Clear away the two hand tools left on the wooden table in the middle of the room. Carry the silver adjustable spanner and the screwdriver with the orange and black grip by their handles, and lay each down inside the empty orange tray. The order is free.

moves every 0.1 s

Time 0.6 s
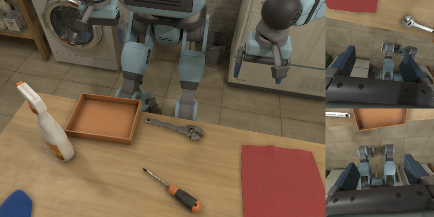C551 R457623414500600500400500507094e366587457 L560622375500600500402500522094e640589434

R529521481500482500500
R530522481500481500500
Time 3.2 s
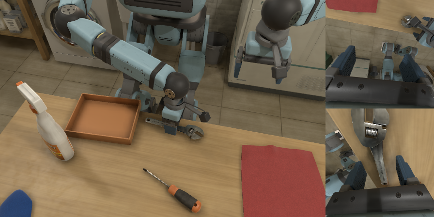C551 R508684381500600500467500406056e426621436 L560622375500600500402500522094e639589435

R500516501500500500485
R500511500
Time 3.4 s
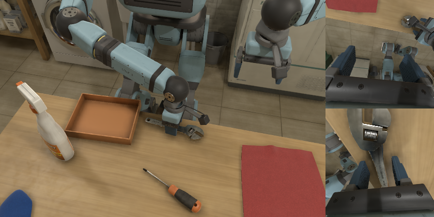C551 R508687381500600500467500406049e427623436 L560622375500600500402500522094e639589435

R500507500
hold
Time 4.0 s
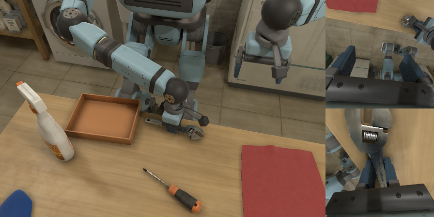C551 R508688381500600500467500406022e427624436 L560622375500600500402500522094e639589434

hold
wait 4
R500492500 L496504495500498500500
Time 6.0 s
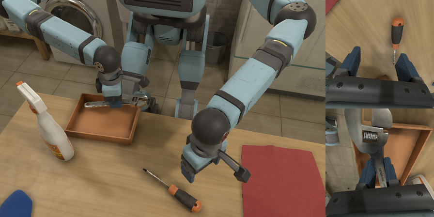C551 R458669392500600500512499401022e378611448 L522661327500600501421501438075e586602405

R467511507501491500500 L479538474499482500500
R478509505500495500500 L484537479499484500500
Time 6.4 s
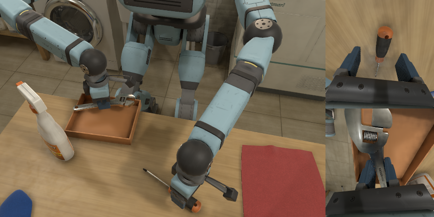C551 R449673394500600500519500402022e369613453 L516674319500600501436501423075e568612403

L496513495499496500500
R500499501 L499506497
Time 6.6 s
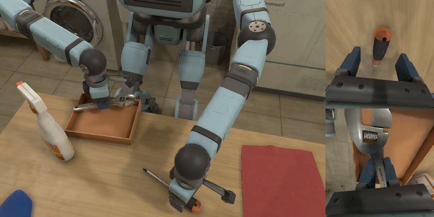C551 R449673394500600500519500402022e369613453 L515678318500600501439500421075e564615404

L500502499
hold
hold
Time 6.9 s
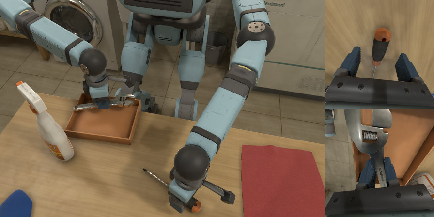C551 R449673395500600500519500402022e369613453 L515678318500600500438500421075e564615404

R500507499 L500508500
R500515499 L500517500500500500491
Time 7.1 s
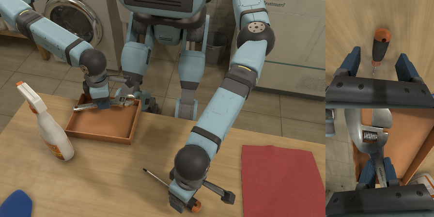C551 R449674394500600500519500402022e369614453 L515679318500600500439500421075e563616404

R500521500 L500520500
R501522500 L500518500500500500484
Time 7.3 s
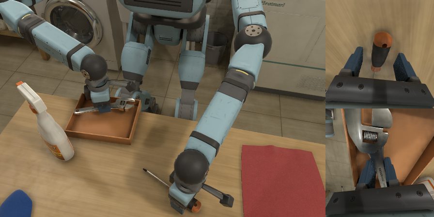C551 R449678394500600500519500402022e370616453 L515683318500600500439500421066e562618404

R501519501 L500513500
R500515501 L500508500
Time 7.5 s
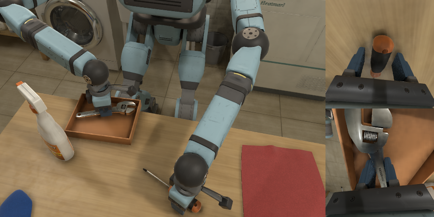C551 R449684394500600500519500402022e370619453 L515687318500600500439500421059e561620404

R500510500
R500506500
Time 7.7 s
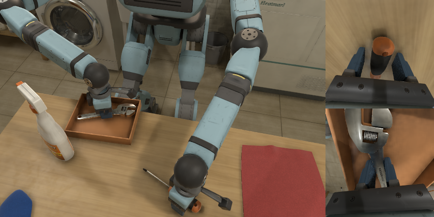C551 R449686394500600500519500402022e371620453 L515688318500600500439500421059e560621404

hold
hold
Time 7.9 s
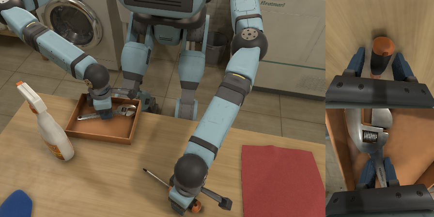C551 R449687394500600500519500402022e371621453 L515688318500600500439500421059e561621404

R500500500500499500510 L500500501500500500460
L500500501500500500460
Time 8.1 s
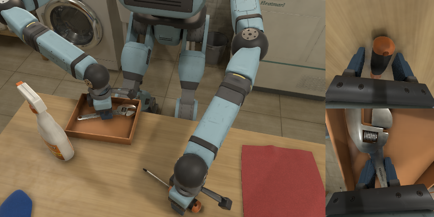C551 R449687394500600500520500402032e371621453 L515688318500600500439500421059e561621404

L501500500500500500460
L500500500500500500460
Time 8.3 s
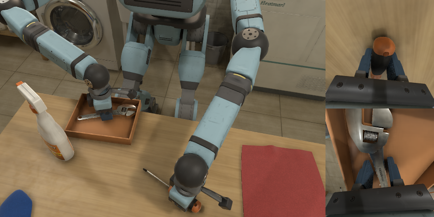C551 R449687394500600500520500402032e371621453 L515688318500600500439500421033e561621404

L500500500500500500467
hold
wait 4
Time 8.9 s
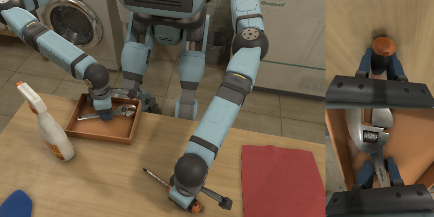C551 R449687394500600500520500402032e371621453 L515688318500600500438500421032e561620404

R500493500 L500492500
R500483500e499488499 L499482500
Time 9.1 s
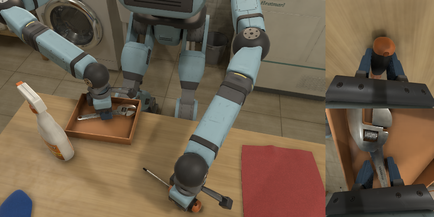C551 R449685394500600500519500402032e370620453 L515686318500600500439500421032e562620404

R500469501e495480501 L498467502500498500500
R497458504500500500516 L495457507500494500500
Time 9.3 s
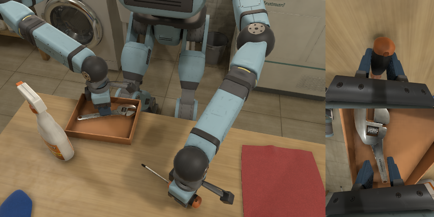C551 R449677395500600500519500402032e370616453 L514678319500600500441500420032e564616404

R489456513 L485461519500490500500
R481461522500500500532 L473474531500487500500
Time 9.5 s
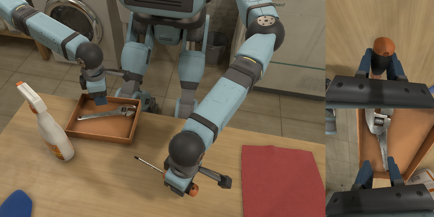C551 R447670397500600500519500402033e366611455 L511671322500600500446500416032e568610403

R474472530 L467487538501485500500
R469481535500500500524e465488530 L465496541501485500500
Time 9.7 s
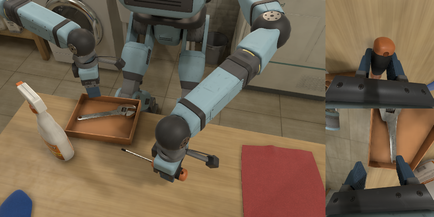C551 R440662405500600500520500402074e359608460 L503668332500600500458500409032e571607403

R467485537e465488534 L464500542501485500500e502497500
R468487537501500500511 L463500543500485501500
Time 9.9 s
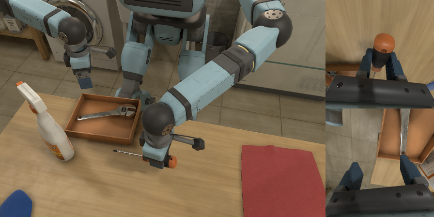C551 R434659411500600499520499402079e352605468 L497668339500600500466500406031e572606403

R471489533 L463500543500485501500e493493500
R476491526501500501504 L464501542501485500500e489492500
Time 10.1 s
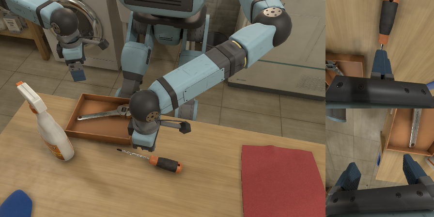C551 R427656420500600500519499402094e345604475 L486668351500600499480499402000e571604403

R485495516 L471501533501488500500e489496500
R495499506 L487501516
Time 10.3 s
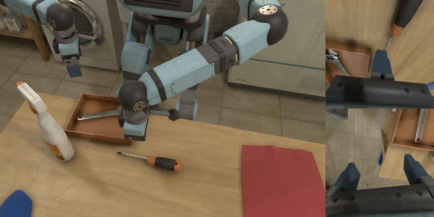C551 R424655423500600500519500402094e342604479 L481668358500600500488500401000e568603403

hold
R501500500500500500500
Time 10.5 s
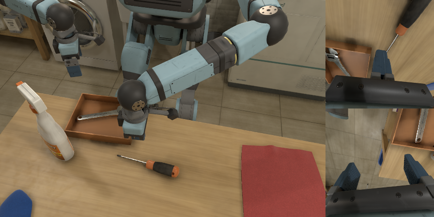C551 R424655423500600500519500402094e342604480 L481668358500600500488500401000e568603403

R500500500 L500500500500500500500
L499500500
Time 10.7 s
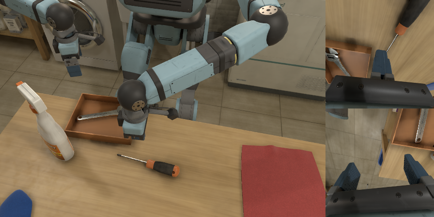C551 R424655423500600500519500402094e342604480 L481668358500600500488500401000e568603403

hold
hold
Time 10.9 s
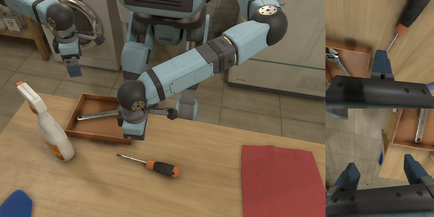C551 R424655423500600500520500402094e342604480 L481668358500600500488500401000e568603403

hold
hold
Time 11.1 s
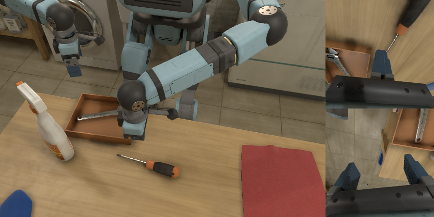C551 R424655423500600500520500402094e342604480 L481668358500600500488500401000e568603403

hold
L504501496500501500540
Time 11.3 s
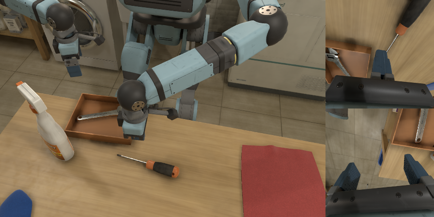C551 R424655423500600500520500402094e342604480 L481668358500600500488500401000e568603403

L510503491500503500540
L518506485500505500540
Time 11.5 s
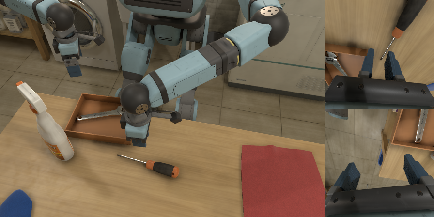C551 R424655423500600500520500402094e342604480 L484669355500600500485500401036e569604403

L524508479500508500540
L527510476500509500530
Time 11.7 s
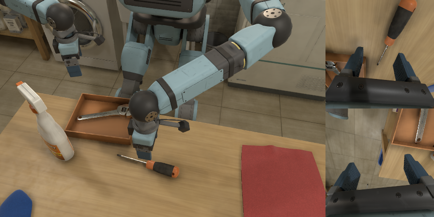C551 R424655423500600500519500402094e342604480 L490671350500600500478500402074e571605403

L527512476500509500500
L523513479500508500500
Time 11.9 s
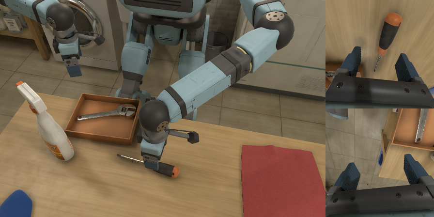C551 R424655423500600500519500402094e342604480 L495674345500600500472500404074e574607404

L518514484500506500500
L511511490500504500500
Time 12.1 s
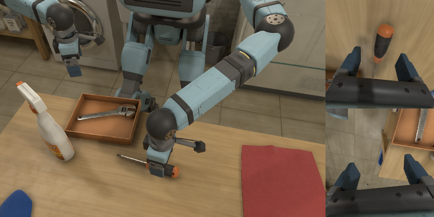C551 R424655423500600500519500402094e342604480 L499677342500600500468500405074e574609404

L506507495500502500500
L502504498
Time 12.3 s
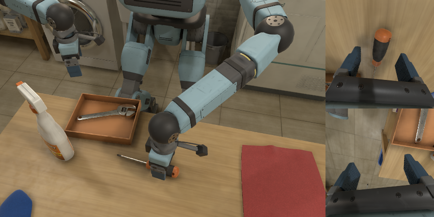C551 R424655423500600500520500402094e342604480 L500678341500600500467500406074e575610404

hold
hold
hold
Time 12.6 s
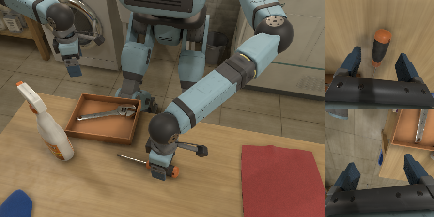C551 R424655423500600500520500402094e342604480 L500678341500600500467500406074e575611404

L500508500500501500500
L500517500500501500492
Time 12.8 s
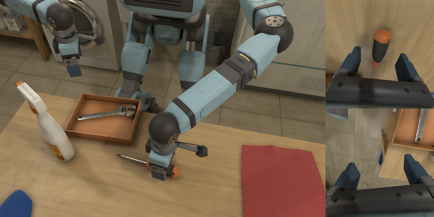C551 R424655423500600500520500402094e342604480 L500679341500600500466500406074e574611404

L500521500
L500518500500500500491
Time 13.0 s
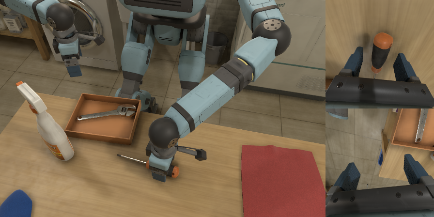C551 R424655423500600500519500402094e342604480 L500683341500600501466501406066e574614404

L501513500
L501507500
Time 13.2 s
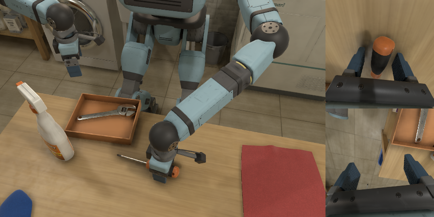C551 R424655423500600500519500402094e342604480 L500687341500600501466501406059e573615404

L500503500
hold
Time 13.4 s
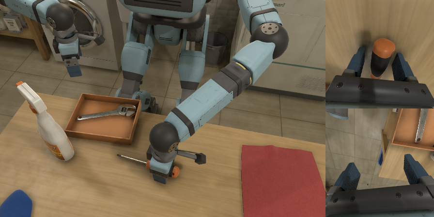C551 R424655423500600500519500402094e342604480 L500688341500600501466501406059e573616404

hold
L500500500500500500460
L500500500500500500460
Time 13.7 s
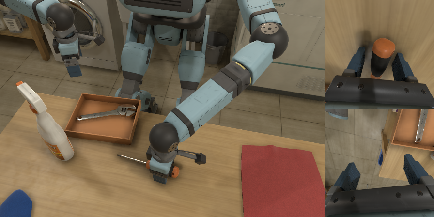C551 R424655423500600500519500402094e342604480 L500688341500600501466501406059e573616404

L500500500500500500460
L500500500500500500460
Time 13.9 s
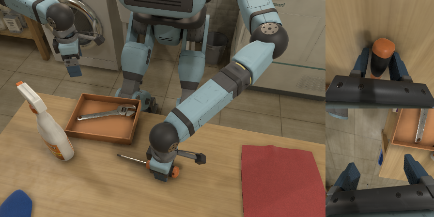C551 R424655423500600500519500402094e342604480 L500688341500600501466501406034e573616404

L500500500500500500466
hold
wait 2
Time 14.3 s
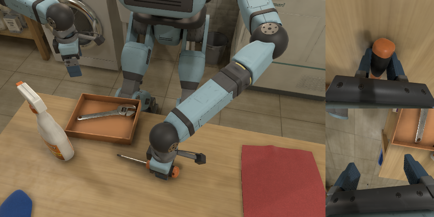C551 R424655423500600500519500402094e342604480 L500688341500600501466501406033e573616404

L500492500
L500482500
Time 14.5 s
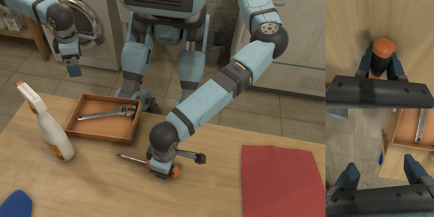C551 R424655423500600500519500402094e342604480 L500688341500600501466501406033e573615404

L498468502500498500500
L495458505500495500500
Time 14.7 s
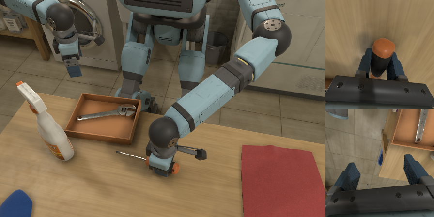C551 R424655423500600500519500402094e342604480 L500683341500600500466501406033e574612404

L485462516500491500500
L474473527500488500500
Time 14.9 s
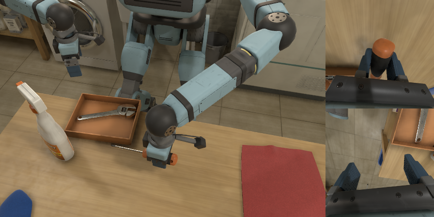C551 R424655423500600500519500402094e342604480 L497671344500600500474500404033e575607404

L466486534500488500500e491487500
L463495537500488500500e487491500
